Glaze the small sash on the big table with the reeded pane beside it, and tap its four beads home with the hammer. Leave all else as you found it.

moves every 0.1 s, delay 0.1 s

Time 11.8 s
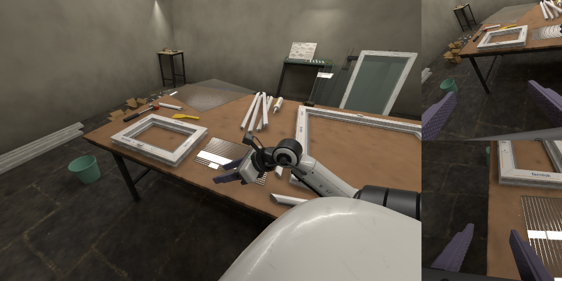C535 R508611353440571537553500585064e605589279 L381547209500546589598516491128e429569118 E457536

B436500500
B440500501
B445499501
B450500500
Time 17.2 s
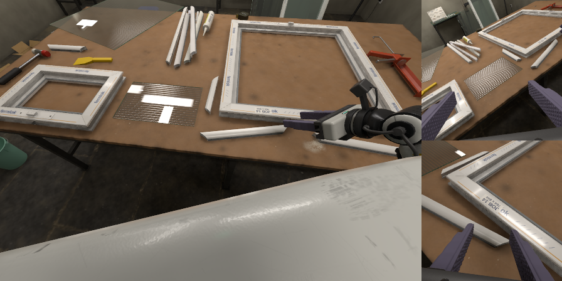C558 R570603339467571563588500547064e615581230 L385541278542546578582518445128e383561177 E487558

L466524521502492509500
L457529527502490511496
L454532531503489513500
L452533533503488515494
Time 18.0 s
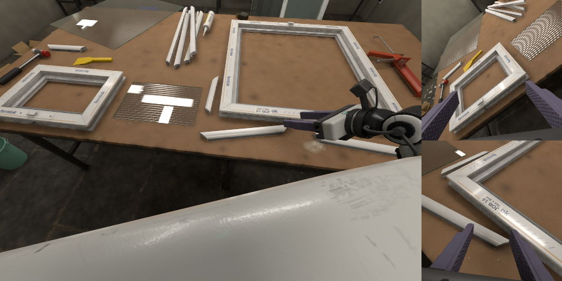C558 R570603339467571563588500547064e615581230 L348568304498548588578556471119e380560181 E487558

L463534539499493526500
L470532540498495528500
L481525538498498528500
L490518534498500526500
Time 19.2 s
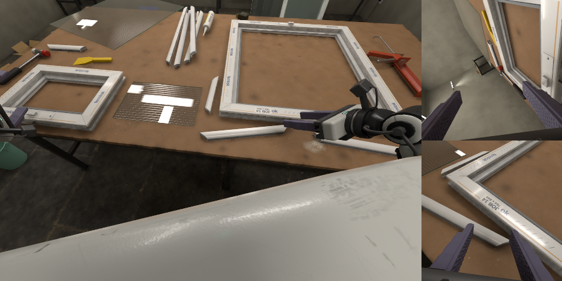C558 R570603339467571563589500547064e615581230 L346583354460519590467588466108e379573219 E487558

L538489536499510530500e516517527
L541489533500511530500e516515524
L544489531500511530497e515512523
L548489530500511529500e515510522
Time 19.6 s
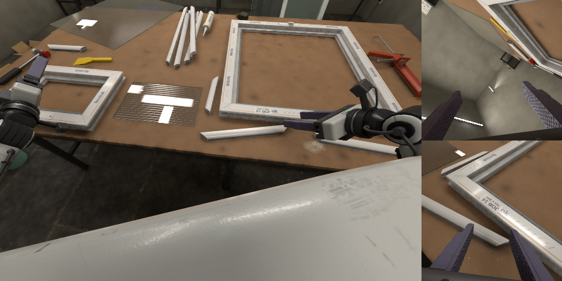C558 R570603339467571563589500547064e615581230 L364578369469504595427563474108e385580230 E487558

L551488528501511529500e514508522
L553489526502512529496e514506520
L554490524501512529500
L554491522501512529500
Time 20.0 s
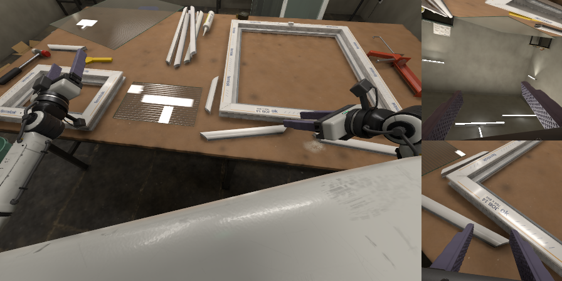C558 R570603339467571563588500547064e615581230 L387574381487492599404524490104e391582240 E487558

L547494518502511525500
L527497510501506514500
hold
hold
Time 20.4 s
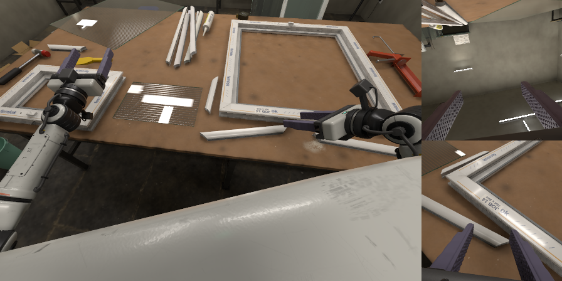C558 R570603339467571563588500547064e615581230 L400572386499489599400501499104e394583244 E487558

hold
hold
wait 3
L521500506501505513500
L543500512502511525500
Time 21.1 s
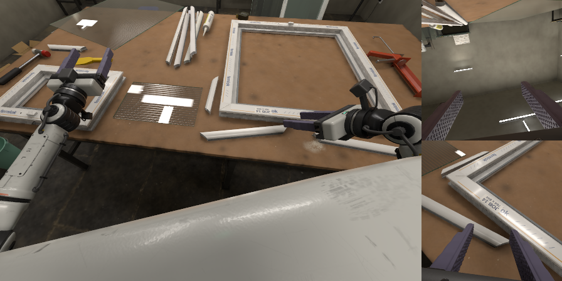C558 R570603339467571563588500547064e615582230 L403572387503489599400494502104e396583245 E487558

L551502513503512529500
L549505510503512529500
L548508507503512529500
L546511505503513529500
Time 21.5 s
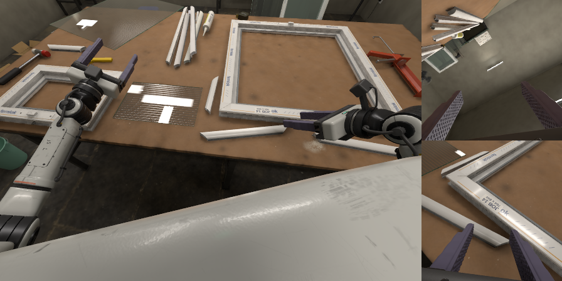C558 R570603339467571563589500547064e615581230 L425574392526491596415451518104e402585252 E487558

L545515502503513529500
L543516500503513529500e506496512
L543518499503513529500e505494512
L540518499504512528500e502491513
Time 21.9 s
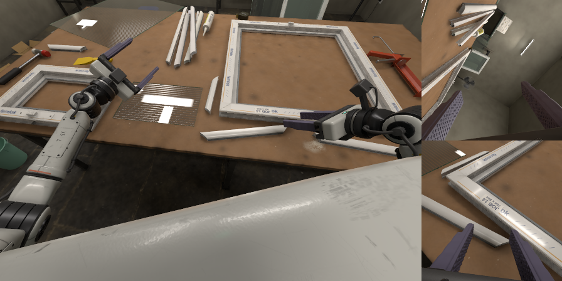C558 R570603339467571563589500547064e615581230 L444581392545503589449419529104e406583258 E487558

L536519498504512528500e499488514
L530520498503512529500e498485515
L523520499502512529500e498483516
L519520499502512529500
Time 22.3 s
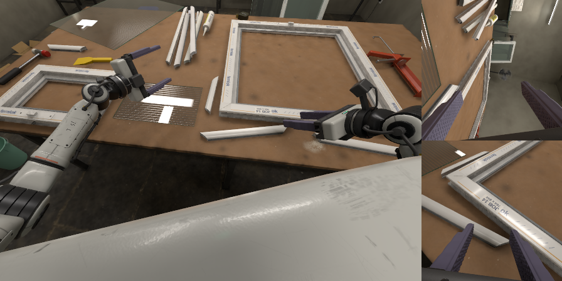C558 R570603339467571563588500547064e615581230 L458589392556521580493405530104e405577264 E487558

L513520498503512529500
L506520499503512529500
L499520499502511530500
L494520499502510530500
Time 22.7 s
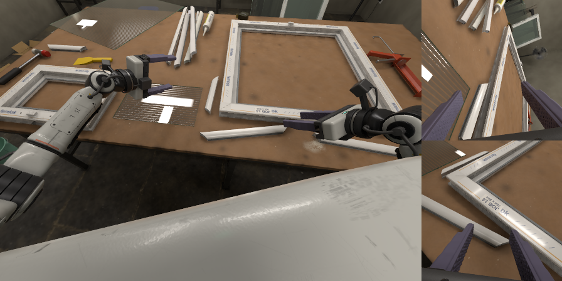C558 R570603339467571563589500547064e615581230 L461598391555543571540411523104e405569270 E487558

L488520500502510529500
L484520500502510529500
L482520500503510530500
L481520500503511530500
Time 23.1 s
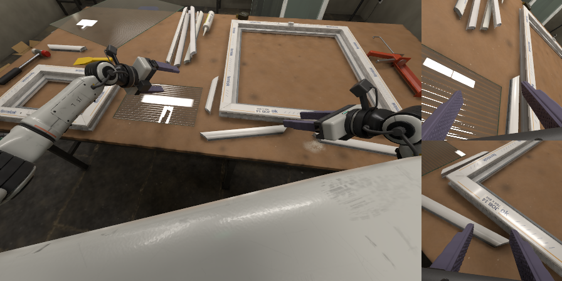C558 R570603339467571563589500547064e615581230 L454607391541563566578438510104e405562275 E487558

L480519501502510530500
L480518501502510529500
L482517501502510528500
L483515501502509526500
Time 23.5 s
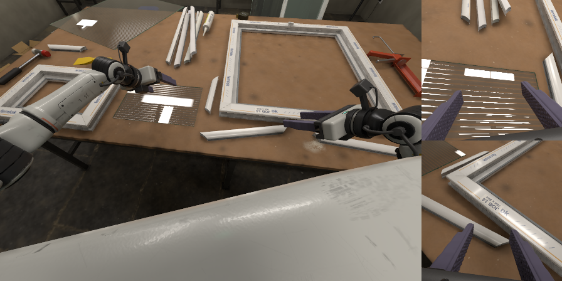C558 R570603339467571563589500547064e615581230 L446615392521575563597478495104e407558278 E487558

L486511501502506520500
L490508500501504514500
L496504500
L499501500500501502500
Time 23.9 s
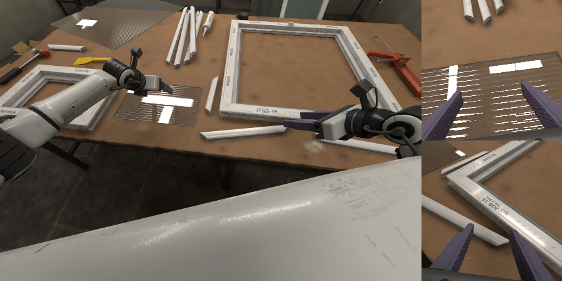C558 R570603339467571563588500547064e615581230 L441619392508577564599500487104e408556280 E487558

hold
hold
L500506500
L500513500
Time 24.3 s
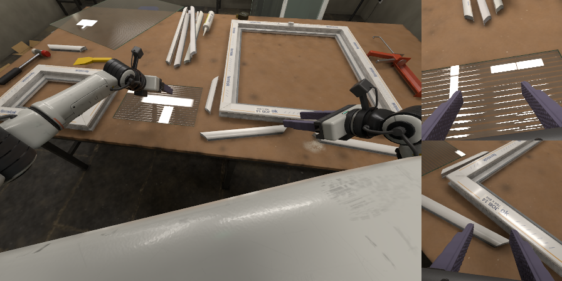C558 R570603339467571563588500547064e615581230 L441619392508577564599500487104e408557280 E487558

L500519500
L499521500
L500521500
L500518500
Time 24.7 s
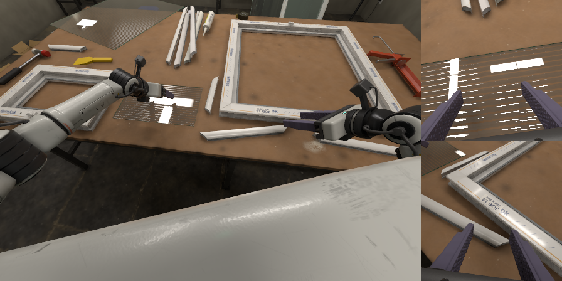C558 R570603339467571563589500547064e615581230 L441628392508577564599500487104e411560280 E487558

L500516500
L500514498
L499515490
L497515480
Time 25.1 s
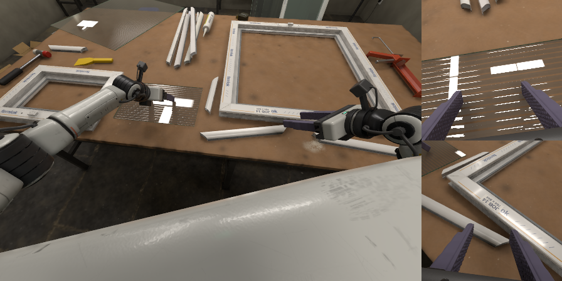C558 R570603339467571563588500547064e615581230 L441630391509575566599500487104e411562279 E487558

L496515469
L494516464
L493516463
L493516463
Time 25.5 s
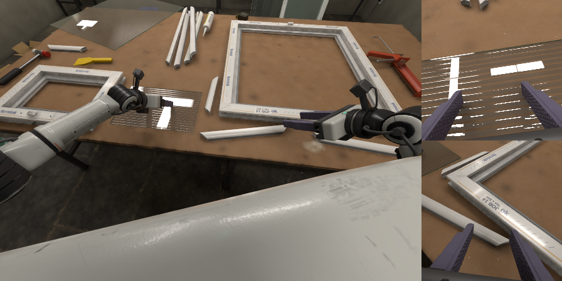C557 R570603339467571563588500547064e615582230 L440629379509574567599500487104e400564271 E487558

L493516463
L493516463
L493516462
L493516462
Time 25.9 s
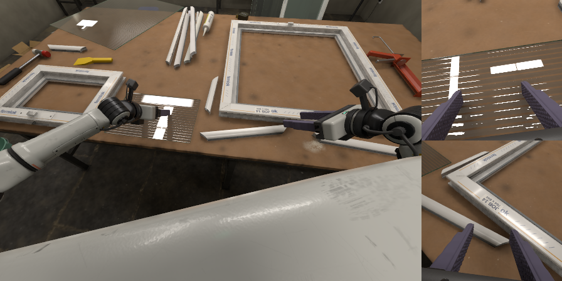C558 R570603339467571563588500547064e615582230 L438629367509574567599500487104e391566262 E487558

L493516462
L493516462e485499481
L493516462e485498481
L494516463e487499481
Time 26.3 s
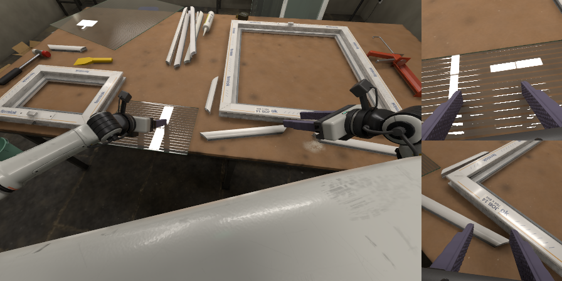C557 R570603339467571563588500547064e615582230 L437629355509574567599500487104e384565253 E487558

L495516467
L495516472
L496516480
hold
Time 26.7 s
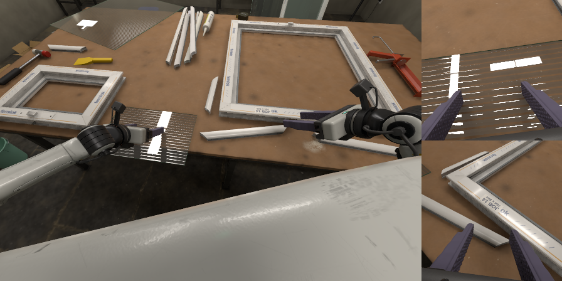C557 R570603339467571563588500547064e615581230 L436629347509574567599500487104e381565247 E487558

hold
L497504491
L497490491495499500497
L498468494497500499500
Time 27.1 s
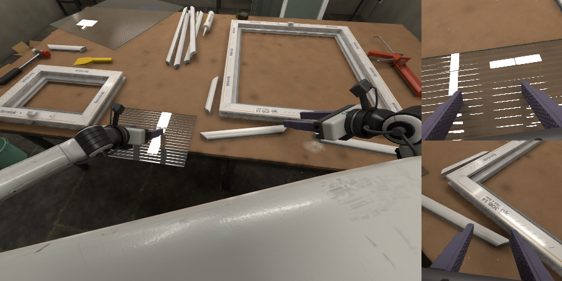C558 R570603339467571563588500547064e615581230 L435628345508576564599500487104e380563246 E487558

L501451496498502496485
L503457488496505487500e481471486
L504468480495507477486
L504477478495507473500
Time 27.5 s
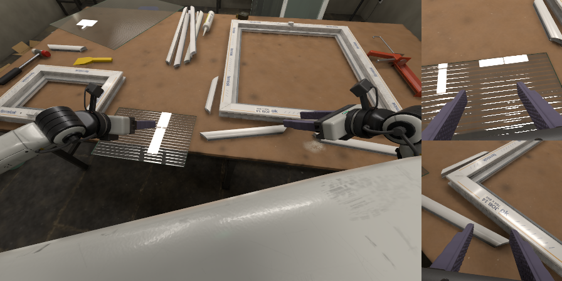C558 R570603339467571563588500547064e615581230 L436611340527576560596481482077e372553240 E487558

L505484479496506472488
L504490479496504471500e493501469
L503494479496502470489e498513469
L503498479497500469500e502519470
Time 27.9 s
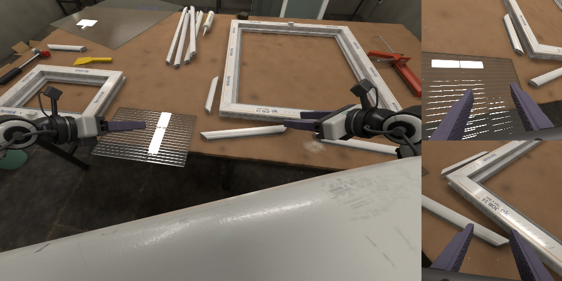C558 R570603339467571563588500547064e615581230 L438606330560560553578441478054e369552226 E487558

L502500481499498469493
L501503482501494470500
L500505483501491472495
L499508484501487473500
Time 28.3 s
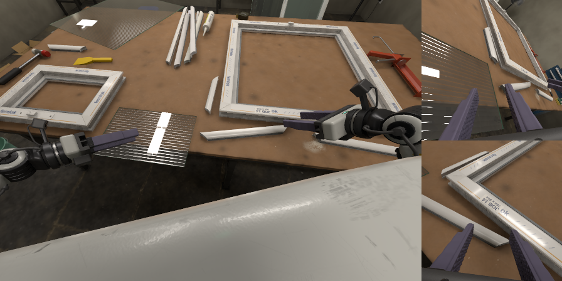C558 R570603339467571563588500547064e615581230 L438607323575530559547413484042e372562214 E487558

L497511485501484474500
L495516485501480477500
L493520486501478480500
L492526486500475484500
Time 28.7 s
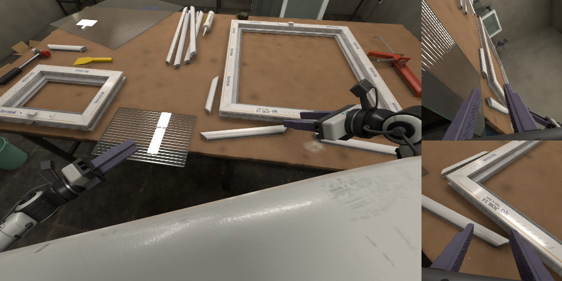C558 R570603339467571563588500547064e615581230 L435613316561504579518402491042e384577196 E487558

L491531486499473487500
L492532486498474489500
L492532488497476491500
L493527491497481494500
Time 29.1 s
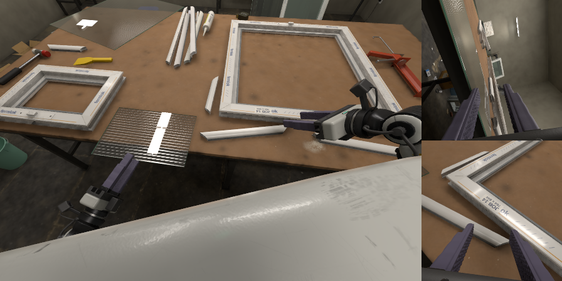C558 R570603339467571563588500547064e615581230 L431627310527498596503400497042e411591180 E487558

L495520493498487496500
L498510496499493498500
hold
hold
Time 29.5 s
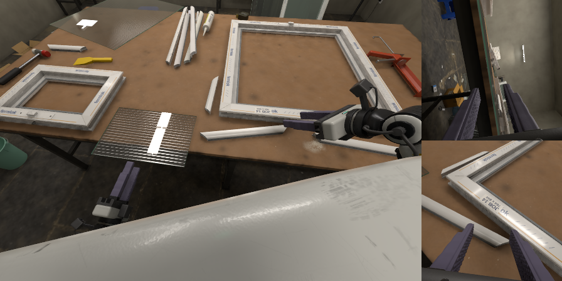C558 R570603339467571563588500547064e615581230 L430632308515500599500400500042e422593177 E487558

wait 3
L501499501
hold
L501500501
hold
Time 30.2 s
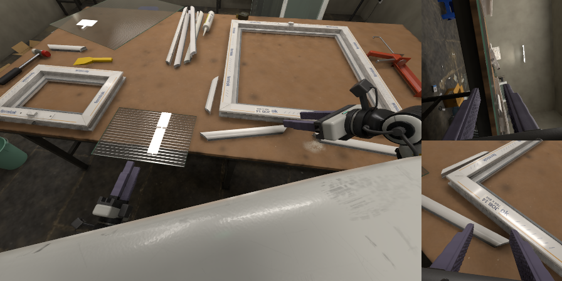C558 R570603339467571563588500547064e615581230 L430632309515500599500400500042e422594177 E487558

hold
L502500506
L503500513500499500500
L503500520
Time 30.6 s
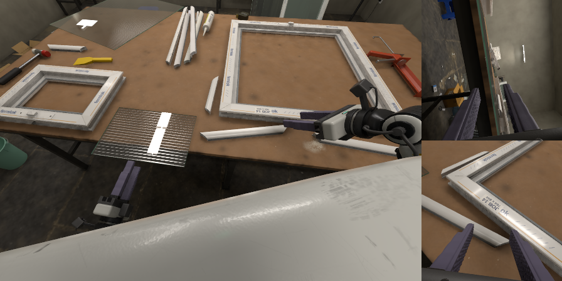C558 R570603339467571563588500547064e615581230 L431632311515499599500400499042e423595179 E487558

L503500524
L503500525
L504500523
L503500518
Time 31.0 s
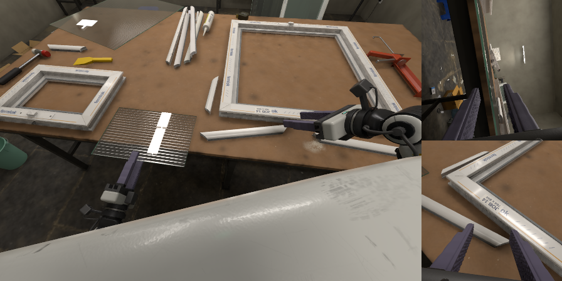C558 R570603339467571563589500547064e615581230 L433632322514499599500400499042e424599188 E487558

L502501513
L501500507
hold
hold
